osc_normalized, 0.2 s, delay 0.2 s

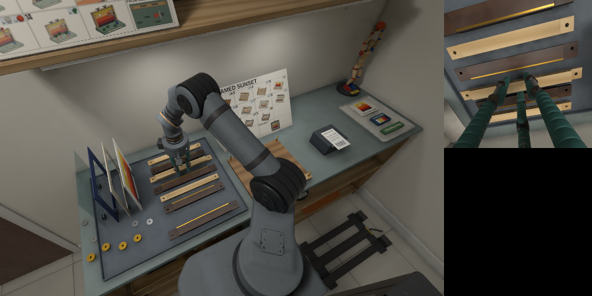R 573 64 36, 0 0 -100, -52 86 0, 38. Base. Head -26 50. Camera 10 136 827, 57 -28 -77, -43 -90 0

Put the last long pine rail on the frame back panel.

[-0.019, -0.235, 0.076, 0.000, 0.000, 0.000, 0.57, 0.000, 0.000, 0.000, 0.000, 0.000]
